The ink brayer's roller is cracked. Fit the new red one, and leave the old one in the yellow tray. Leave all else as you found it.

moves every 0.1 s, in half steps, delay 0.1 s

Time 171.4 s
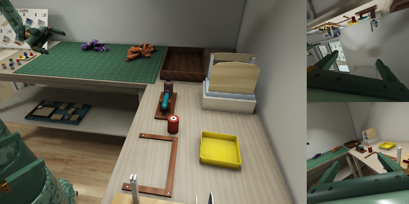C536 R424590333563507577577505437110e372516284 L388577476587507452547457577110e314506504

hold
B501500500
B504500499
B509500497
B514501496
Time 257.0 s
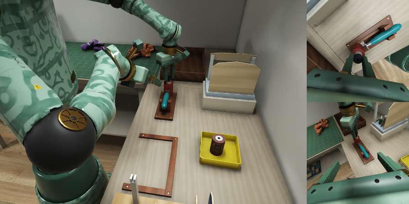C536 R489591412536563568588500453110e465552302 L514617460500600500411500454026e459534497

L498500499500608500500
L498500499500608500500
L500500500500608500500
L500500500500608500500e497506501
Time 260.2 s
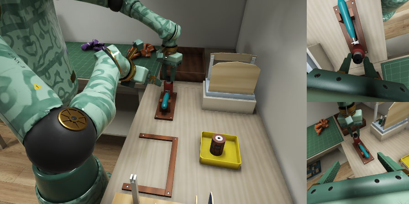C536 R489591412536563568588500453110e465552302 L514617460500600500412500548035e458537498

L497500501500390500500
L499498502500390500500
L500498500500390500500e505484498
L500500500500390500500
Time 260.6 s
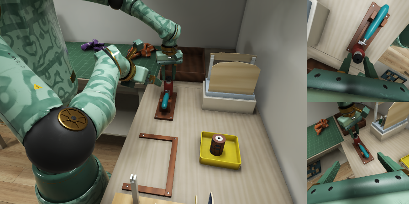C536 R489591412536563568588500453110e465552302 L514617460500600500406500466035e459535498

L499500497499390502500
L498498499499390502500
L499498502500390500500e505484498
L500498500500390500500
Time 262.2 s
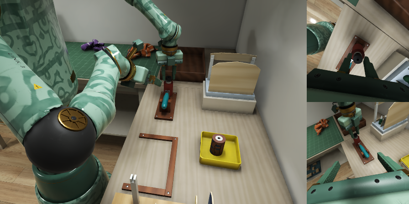C536 R489591412536563568588500453110e465552302 L514617460500600500598500518035e463524494

L498498499500500500485
hold
hold
hold
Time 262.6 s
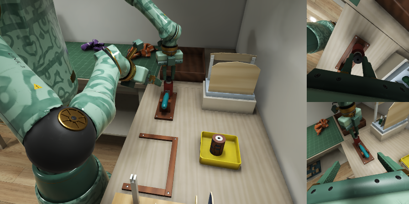C536 R489591412536563568588500453110e465552302 L514617460500600500598500518026e463524494

L500498500500506500493
L500498500500534500504
L498498499500564500500
L498498499498588499500
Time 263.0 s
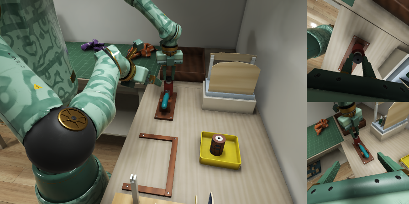C536 R490591412536563568588500453110e465552302 L514617460500600500600500493026e462525494

L498498499498602499500
L498500499500608500500
L500500500500610500500e496510503
L500500500500610500500
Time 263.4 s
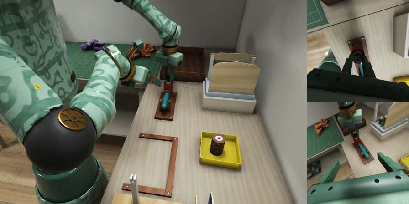C536 R489591412536563568588500453110e465552302 L514618460500600500572500431026e461528496

L500498500500610500500
L498498499500610500500
L497500501500610500500
L498500499500610500500
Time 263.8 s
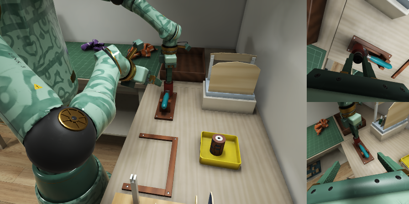C536 R490591412536563568588500453110e465552302 L514618460500600500486500401026e460532497

L500500500500610500500e497508501
L500500500500610500500
L498498499500610500500
L498498499500610500500
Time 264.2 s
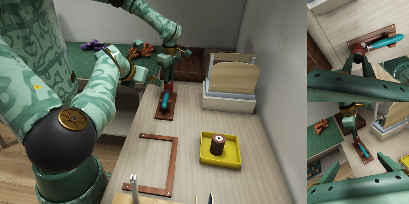C536 R490591412536563568588500453110e465552302 L514618460500600500417500444026e459534497

L500500500500610500500
L500500500498610499500e496506503
L498498499498610499500
L498498499500610500500
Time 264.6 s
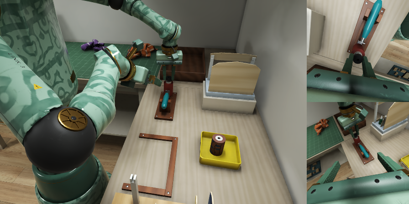C536 R489591412536563568588500453110e465552302 L514618460500600500403500523026e458536498

L500500500500610500500
L500500500500610500500
L498500499500610500500
L498500499500610500500e496504503
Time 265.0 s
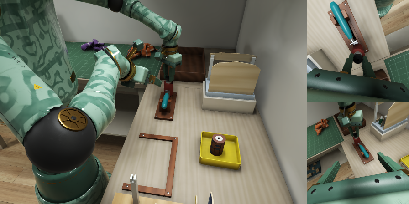C536 R489591412536563568588500453110e465552302 L514618460500600500452499588026e457539498

L498500499500610500500
L498500499500610500500
L498500499500608500500
L500500500500596500500
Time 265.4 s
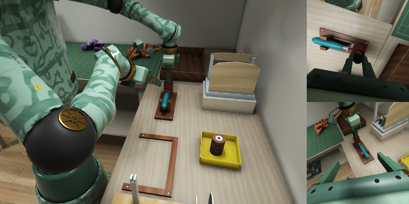C536 R489591412536563568588500453110e465552302 L514618460500600501533500595026e457541498

L500500500500578500500
L500498500498546499500
L500498500498516499500
hold
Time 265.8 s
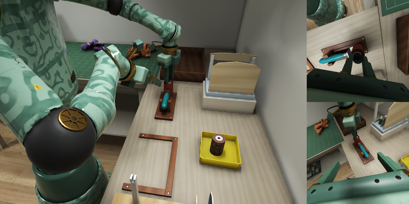C536 R490591412536563568588500453110e465552302 L514618460500600500565500576026e456542498

hold
hold
hold
L497498501
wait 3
L500498500500500500510
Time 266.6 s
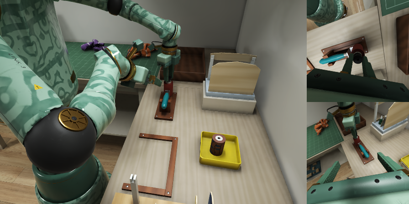C536 R490591412536563568588500453110e465552302 L514618460500600500565500576026e456542498

L500498500500500500509
hold
L498498499
L498498499500482500500e503492499
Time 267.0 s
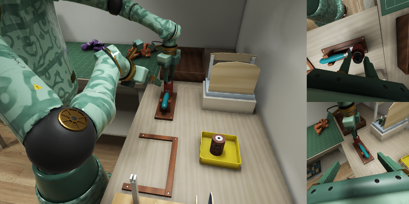C536 R489591412536563568588500453110e465552302 L514618460500600500565500576035e456542498

L498500499500452500500
L500500500500424500500
L498500499500404500500
L500498500500394500500
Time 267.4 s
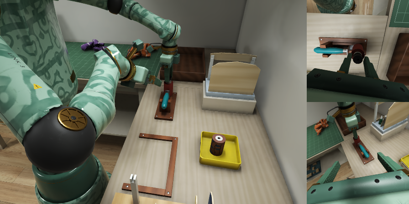C536 R489591412536563568588500453110e465552302 L514618460500600500518500598035e456541498

L500498500499390502500e504488500
L498498499500390500500
L498500499500390500500
L499500502500390500500
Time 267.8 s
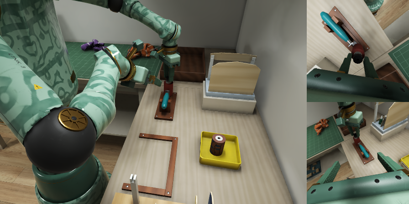C536 R489591412536563568588500453110e465552302 L514618460500600500439500579035e457539498

L499498502500390500500e505486498
L500498500500390500500
L499498497500390500500
L498500499499390502500
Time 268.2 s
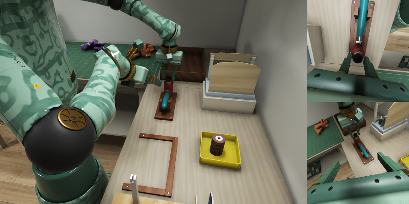C536 R489591412536563568588500453110e465552302 L514618460500600500400500508035e458536498

L500500500500390500500
L500500500500390500500e505484498
L498498499500390500500
L498498499500390500500
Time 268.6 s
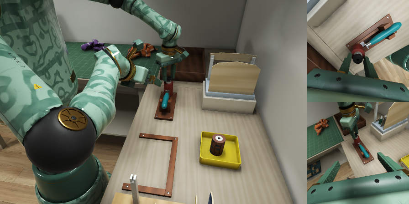C536 R489591412536563568588500453110e465552302 L514618460500600500428500431035e459534497

L500500500500390500500
L500498500498390499500
L497498501500390500500e505484498
L497498501499390502500
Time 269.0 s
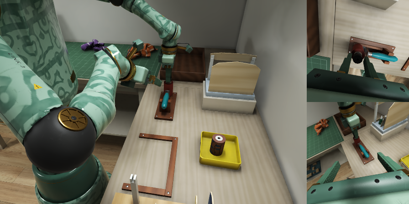C536 R489591412536563568588500453110e465552302 L514618460500600500503500400035e460531497

L500500500500390500500
L500500500500390500500
L498498499500392500500e507482494
L498498499498392499500
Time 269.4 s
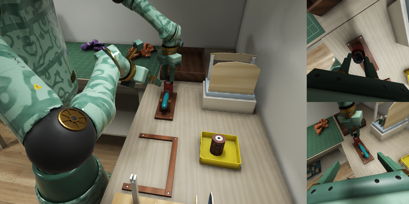C536 R489591412536563568588500453110e465552302 L514618460500600500576500435035e461528496

L500498500500390500500
L500498500500398500500
L500500500500410500500
L497500501500438500500e506486492
